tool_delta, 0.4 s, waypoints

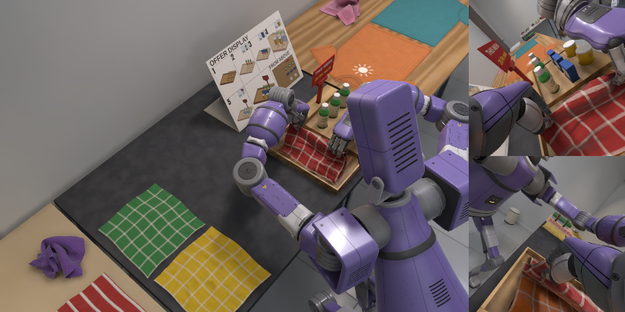R 328 1178 990, -16 97 -18, -64 -24 -73, 0, tips 17 49 123, 21 65 124, 4 55 126, -13 56 122. L 192 1171 1108, -3 100 -4, -66 -5 -75, 0, tips 16 -43 122, 20 -57 125, 4 -55 124, -12 -52 122. Base. Camera 1256, -2 77 64, 100 3 0

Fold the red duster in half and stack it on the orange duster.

R500495500483500500500t500517491i500493498m501491496r500500500 L500497501497500500500t502484493i500513495m501504498r500499500
